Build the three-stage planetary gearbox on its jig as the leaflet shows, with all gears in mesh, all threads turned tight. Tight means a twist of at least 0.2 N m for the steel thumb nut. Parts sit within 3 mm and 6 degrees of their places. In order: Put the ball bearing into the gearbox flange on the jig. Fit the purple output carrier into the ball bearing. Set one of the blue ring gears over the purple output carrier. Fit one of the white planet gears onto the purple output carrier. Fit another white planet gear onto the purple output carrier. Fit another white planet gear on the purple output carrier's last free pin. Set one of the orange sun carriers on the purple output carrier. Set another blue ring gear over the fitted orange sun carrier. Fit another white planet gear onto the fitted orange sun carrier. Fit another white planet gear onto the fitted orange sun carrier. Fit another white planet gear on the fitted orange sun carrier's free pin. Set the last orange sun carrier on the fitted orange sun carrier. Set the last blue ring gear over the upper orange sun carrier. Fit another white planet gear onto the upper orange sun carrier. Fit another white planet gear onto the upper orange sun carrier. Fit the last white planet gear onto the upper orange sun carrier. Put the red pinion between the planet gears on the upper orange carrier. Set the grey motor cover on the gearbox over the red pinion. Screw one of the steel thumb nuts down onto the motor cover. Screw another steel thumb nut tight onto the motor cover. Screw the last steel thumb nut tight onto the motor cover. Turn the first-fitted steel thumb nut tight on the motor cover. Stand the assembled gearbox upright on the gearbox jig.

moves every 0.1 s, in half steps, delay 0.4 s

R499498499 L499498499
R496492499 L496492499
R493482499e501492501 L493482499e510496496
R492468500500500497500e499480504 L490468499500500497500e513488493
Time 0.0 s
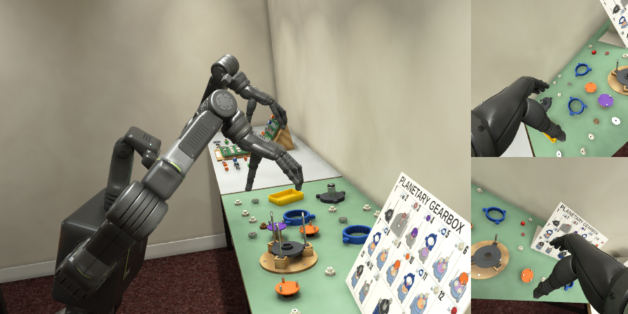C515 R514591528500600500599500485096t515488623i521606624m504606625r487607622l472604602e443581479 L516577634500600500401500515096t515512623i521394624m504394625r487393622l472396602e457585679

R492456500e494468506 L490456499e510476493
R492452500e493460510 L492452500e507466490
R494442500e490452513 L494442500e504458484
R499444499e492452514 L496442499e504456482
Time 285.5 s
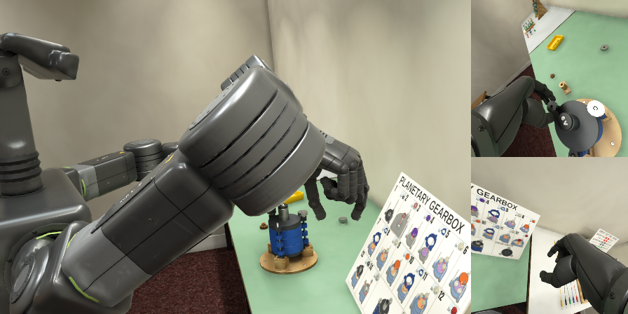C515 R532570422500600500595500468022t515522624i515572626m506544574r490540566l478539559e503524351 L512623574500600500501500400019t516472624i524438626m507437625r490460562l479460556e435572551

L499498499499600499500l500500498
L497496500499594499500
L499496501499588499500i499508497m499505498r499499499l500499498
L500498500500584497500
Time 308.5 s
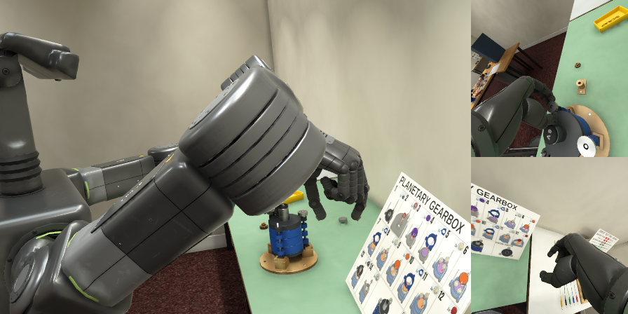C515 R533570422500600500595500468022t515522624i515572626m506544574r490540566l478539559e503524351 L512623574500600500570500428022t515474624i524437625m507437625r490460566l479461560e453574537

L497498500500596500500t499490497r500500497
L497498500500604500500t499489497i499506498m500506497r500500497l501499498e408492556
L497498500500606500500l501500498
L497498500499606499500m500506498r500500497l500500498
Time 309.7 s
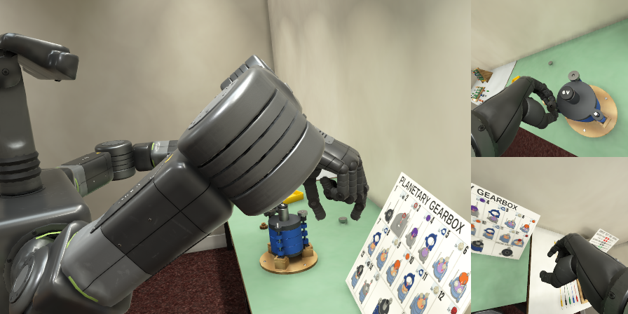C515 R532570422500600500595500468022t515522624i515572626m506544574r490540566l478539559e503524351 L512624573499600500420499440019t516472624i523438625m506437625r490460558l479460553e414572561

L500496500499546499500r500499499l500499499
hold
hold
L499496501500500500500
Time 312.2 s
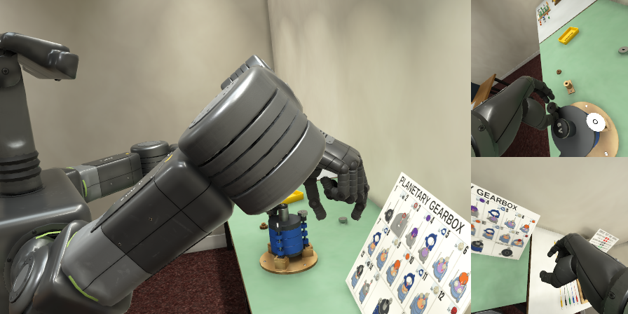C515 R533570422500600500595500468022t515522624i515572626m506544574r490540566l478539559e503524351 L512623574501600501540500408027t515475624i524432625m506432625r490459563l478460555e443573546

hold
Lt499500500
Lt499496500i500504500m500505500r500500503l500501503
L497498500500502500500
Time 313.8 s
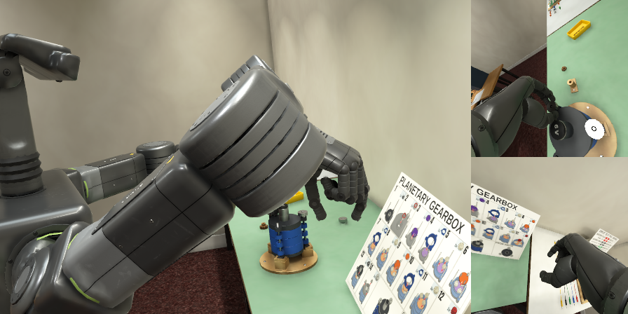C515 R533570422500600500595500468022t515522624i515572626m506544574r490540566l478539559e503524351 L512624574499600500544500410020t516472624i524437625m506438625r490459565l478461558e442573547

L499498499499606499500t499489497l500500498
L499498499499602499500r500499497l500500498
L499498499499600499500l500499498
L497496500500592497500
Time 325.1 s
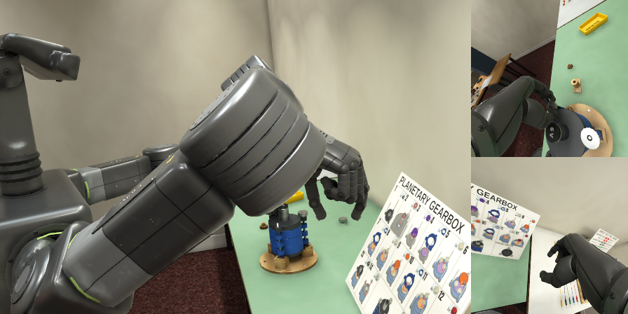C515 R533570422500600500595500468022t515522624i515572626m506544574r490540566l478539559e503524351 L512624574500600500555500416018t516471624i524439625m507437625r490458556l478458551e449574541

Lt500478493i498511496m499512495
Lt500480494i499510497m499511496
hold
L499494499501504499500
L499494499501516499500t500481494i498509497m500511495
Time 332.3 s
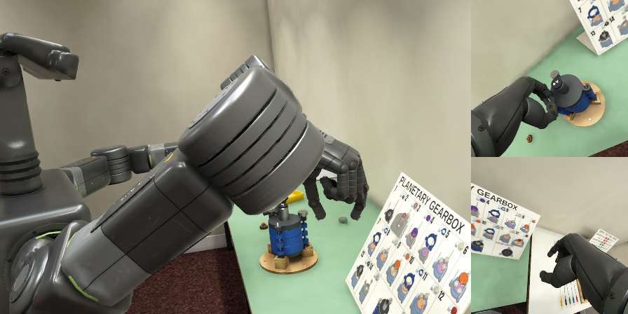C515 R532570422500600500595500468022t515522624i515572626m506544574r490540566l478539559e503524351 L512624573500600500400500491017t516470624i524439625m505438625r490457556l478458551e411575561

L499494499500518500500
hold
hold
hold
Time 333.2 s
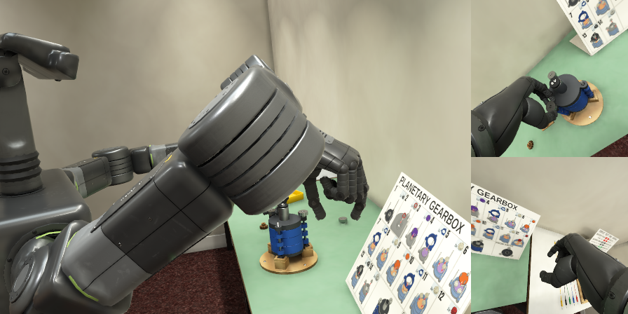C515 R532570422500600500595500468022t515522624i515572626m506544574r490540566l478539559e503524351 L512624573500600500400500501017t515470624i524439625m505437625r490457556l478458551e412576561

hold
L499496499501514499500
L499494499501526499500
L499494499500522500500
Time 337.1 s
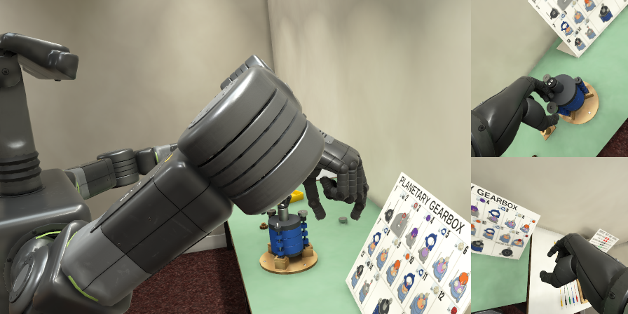C515 R532570422500600500595500468022t515522624i515572626m506544574r490540566l478539559e503524351 L512624573500600500403500523033t515477624i524429625m506430626r490460566l478461560e416578560

L501496496501416499500t500504501i501497501m500497502r500500502l500500503
L503496497500412500500r500500502l500499503
L503496497500408500500t501505501m500496501
L501496499501402501500m500499500r500500502l500500502
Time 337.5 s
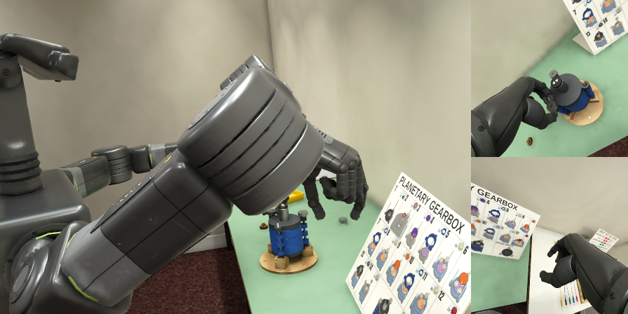C515 R532570422500600500595500468022t515522624i515572626m506544574r490540566l478539559e503524351 L512624573499600500401499489021t515471623i523435624m506435624r490460563l479461556e412575561

L500498500501396501500t500500501
L499496501501394501500t500499500
L499496501501394501500r500499501
L499496499501404501500
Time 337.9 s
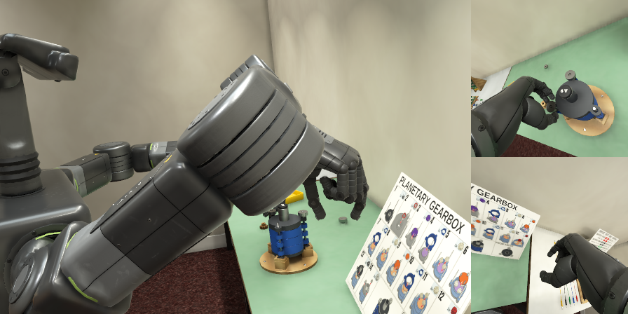C515 R532570422500600500595500468022t515522624i515572626m506544574r490540566l478539559e503524351 L513624573500600499425500434028t515475624i524432625m506432626r490460564l479460559e413573561

L497498497501424501500e569498463
L497498497501456501500
hold
L496498499
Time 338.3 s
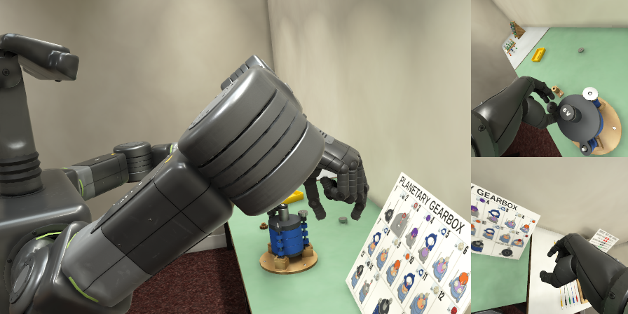C515 R533570422500600500595500468022t515522624i515572626m506544574r490540566l478539559e503524351 L513624574500600500479500402028t515474625i524432625m506432625r490460566l479461560e428574555

L496498499500500500500
hold
hold
hold
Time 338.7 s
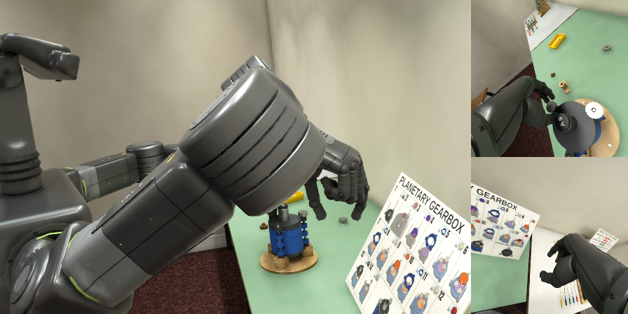C515 R533570422500600500595500468022t515522624i515572626m506544574r490540566l478539559e503524351 L513623573500600501514501401027t515474625i524432625m506432625r490460566l479461560e437573550

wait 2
L499498501t500496500i500504500m500504500
Lt500495500i500505500m500505500
Lt500495500i500505500m500505500
Lt500498500i500501500m500501500
Lt501484495i499506498m500507497r500500498l500500498
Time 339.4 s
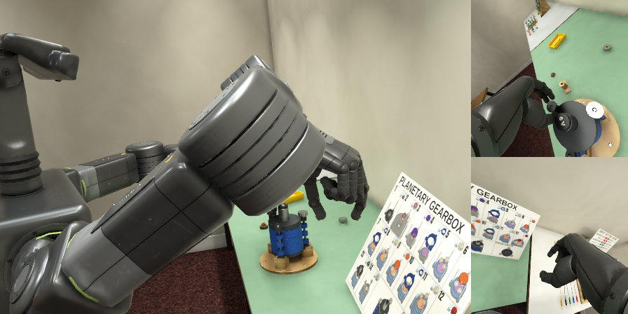C515 R532570422500600500595500468022t515522624i515572626m506544574r490540566l478539559e503524351 L513624573500600501514501401027t515474625i524432625m506432625r490460566l479461560e437574550

Lt503470488i498513495m499514493r500500497
Lt504463483i497517493m499517491l501500497
Lt504466484r500500497
Lt504465484i497517494m500518492r500500497l501499497
Lr500500497
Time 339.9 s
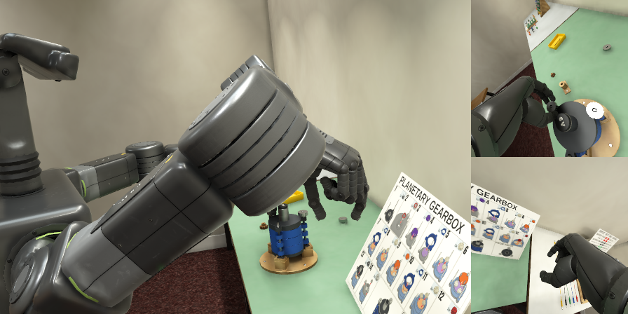C515 R532570422500600500595500468022t515522624i515572626m506544574r490540566l478539559e503524351 L513624574500600500514500401019t515471624i524437625m506436625r490460565l479461559e437574550

Lt504467485i497516494r500500497l500500498
Lt503469487i497514495m499516493r500500497l500500498
L499498501t502472488i497512495m499514494l500500498
Lt502474490i498511496m499513494r500499497l500499498
Lt502476491i498510497m500512495l500499498
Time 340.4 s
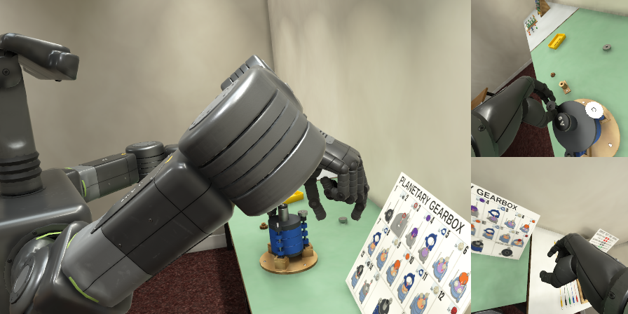C515 R533570422500600500595500468022t515522624i515572626m506544574r490540566l478539559e503524351 L513624574500600500514501401016t515469624i524439625m506437625r490460561l479460555e437574550

L497498500500506500500t502477491i499509497
L497498500500520500500t502477492r499499499l500499499
L497498500500530500500l500499499
L499498499499536499500m500511495r499499499
L499498499499528499500t500474490i498511496m500512495r500498499
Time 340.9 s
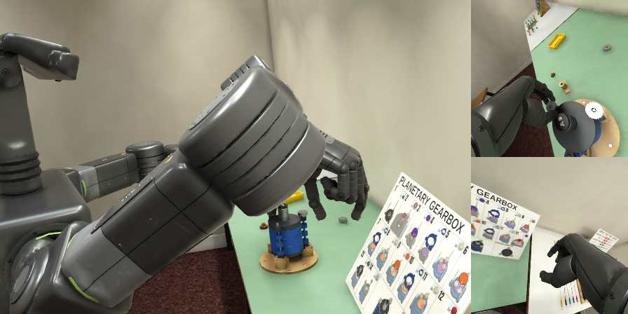C515 R533570422500600500595500468022t515522624i515572626m506544574r490540566l478539559e503524351 L513624574500600501514501401017t515470624i524439625m506437625r490459557l479460552e437574550

L500498500500516500500t499474490
Lt498473489i498512496
Lt498471489m499512495
hold
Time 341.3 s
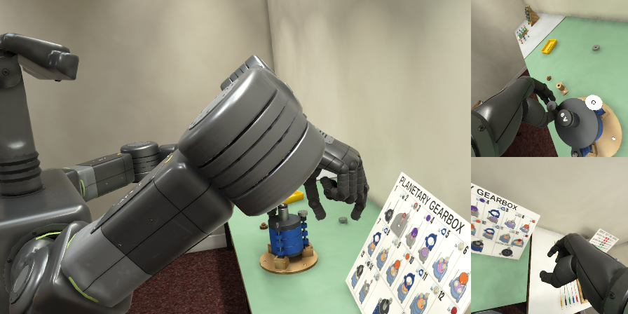C515 R532570422500600500595500468022t515522624i515572626m506544574r490540566l478539559e503524351 L512624574500600501500501400017t517470624i524438625m506437625r490458557l478458551e432574553

L500498497500502500500t498472489
L499498499500512500500
L499498499500520500500t497474490
L499498499500518500500
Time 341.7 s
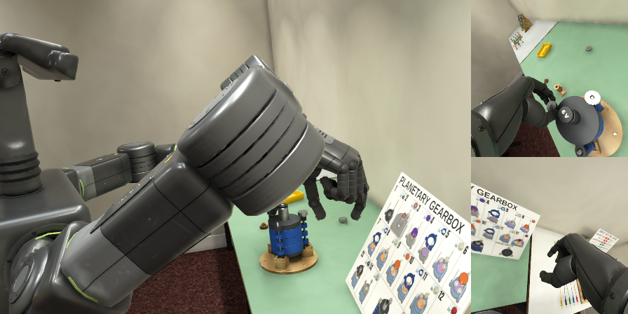C515 R532570422500600500595500468022t515522624i515572626m506544574r490540566l478539559e503524351 L512624574500600500490500400017t518470624i524438625m506437625r490457556l478458551e431574554

hold
hold
Lt496475490i498511496m501512495
hold
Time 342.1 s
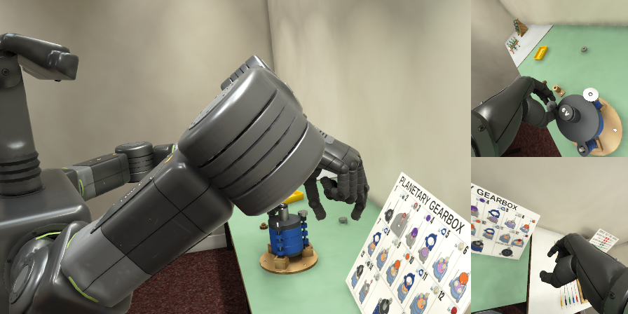C515 R533570422500600500595500468022t515522624i515572626m506544574r490540566l478539559e503524351 L513624574500600500484500401017t517469624i524438625m505437625r490457556l478458551e429574555

L500498500499506499500
L500498500499518499500
L499498499500522500500
hold
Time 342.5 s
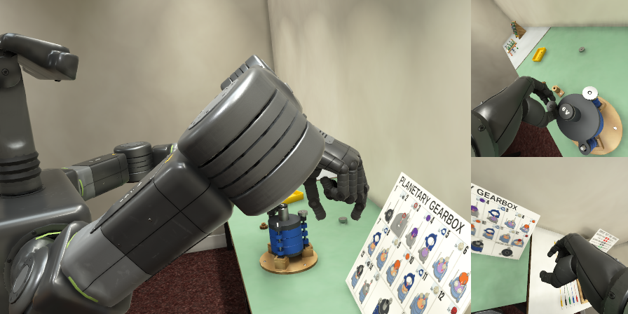C515 R532570422500600500595500468022t515522624i515572626m506544574r490540566l478539559e503524351 L513624574499600500480500402017t517469624i524438625m506437625r490457556l478458551e428574555

hold
hold
L500498500500520500500
L499498499500536500500e469494512
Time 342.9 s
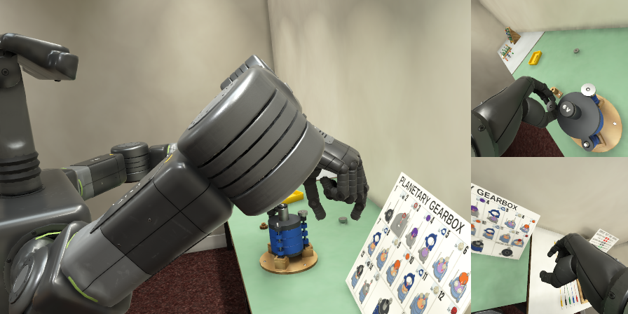C515 R532570422500600500595500468022t515522624i515572626m506544574r490540566l478539559e503524351 L513624574500600500472500404017t516470624i524439625m506437625r490457556l478458551e426574556

L499496499499530499500
L499496499500514497500t496474490
hold
hold
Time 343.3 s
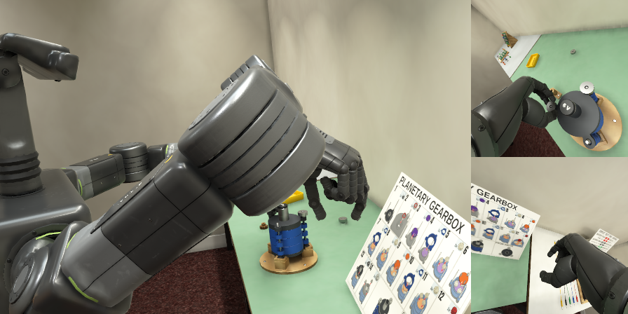C515 R533570422500600500595500468022t515522624i515572626m506544574r490540566l478539559e503524351 L513624574499600500463500407017t516470624i524439625m506437625r490457556l478458551e425574557

L500498500500520500500
L500498500500536500500
L499496499500530500500
L497496500500514500500
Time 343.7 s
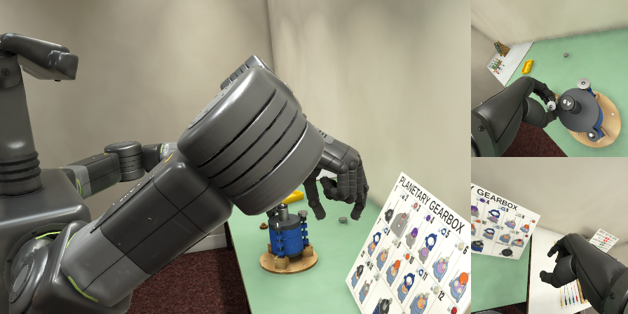C515 R532570422500600500595500468022t515522624i515572626m506544574r490540566l478539559e503524351 L513624573500600500454500411017t516470624i524439625m506437625r490457556l478458551e421573558

hold
hold
hold
L499498499500512500500
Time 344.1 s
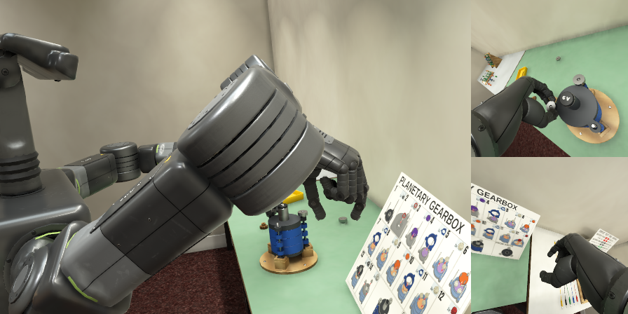C515 R532570422500600500595500468022t515522624i515572626m506544574r490540566l478539559e503524351 L513624573500600500440500420017t516470624i524439625m506437625r490457556l478458551e418574559

L499498499500522500500
L497498500500518500500t495474490i498509497
hold
hold
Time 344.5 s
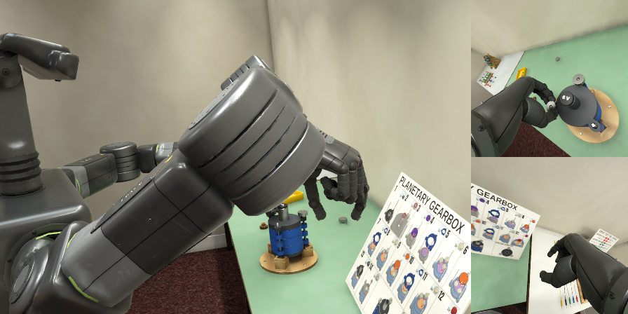C515 R533570422500600500595500468022t515522624i515572626m506544574r490540566l478539559e503524351 L513624573500600500439500421017t516470624i524439625m506437625r490457556l478458551e418574559

L497498500500514500500
L497496500500522500500
L497496500500518500500
hold
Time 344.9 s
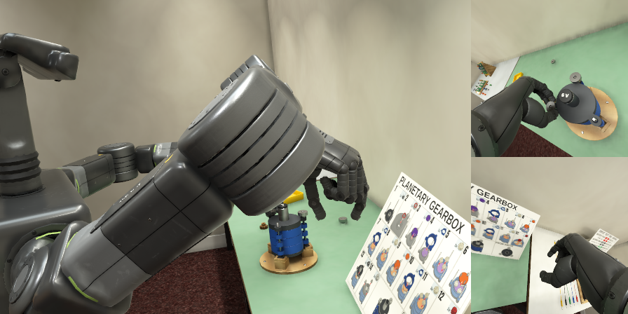C515 R533570422500600500595500468022t515522624i515572626m506544574r490540566l478539559e503524351 L513624573500600500431500427017t516470624i524439624m506437625r490457556l478458551e416574560

Lt493475490
hold
hold
L499498501501514499500
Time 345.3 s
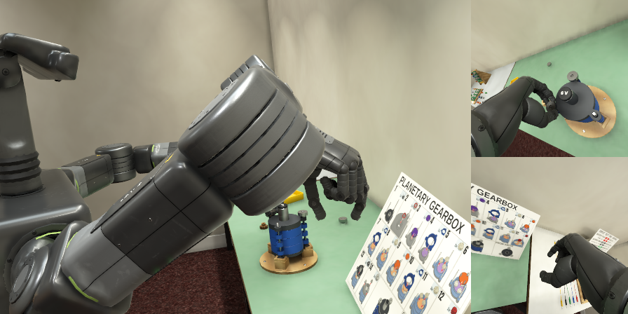C515 R532570422500600500595500468022t515522624i515572626m506544574r490540566l478539559e503524351 L513624573500600500424500435017t517470624i524439625m506437625r490457556l478458551e415574560

L499498501501524499500
L497496500500520500500
hold
hold
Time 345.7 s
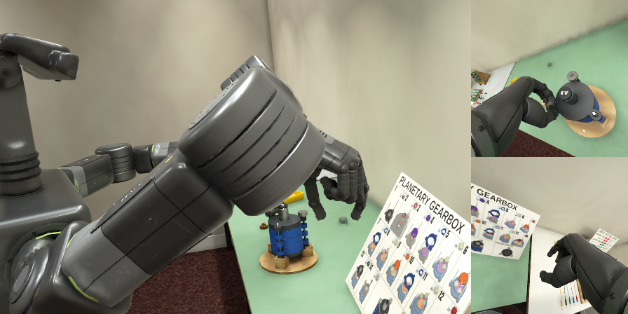C515 R533570422500600500595500468022t515522624i515572626m506544574r490540566l478539559e503524351 L513624573500600500424500435017t516470624i524439625m506437625r490457556l478458551e415574560

hold
hold
L500498497500512500500
L500498497500522500500
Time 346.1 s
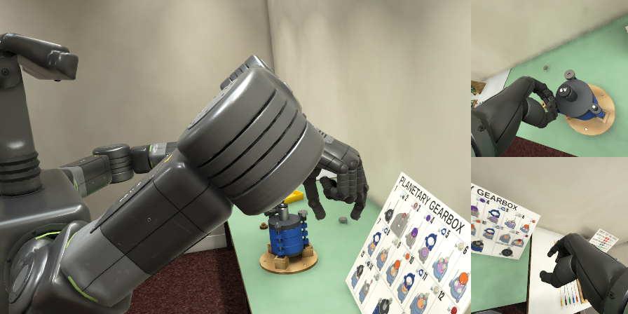C515 R532570422500600500595500468022t515522624i515572626m506544574r490540566l478539559e503524351 L512624574500600500418500443017t515470624i524438625m506437625r490457556l478458551e413575561

L500498500500520500500
hold
hold
L500498497
hold
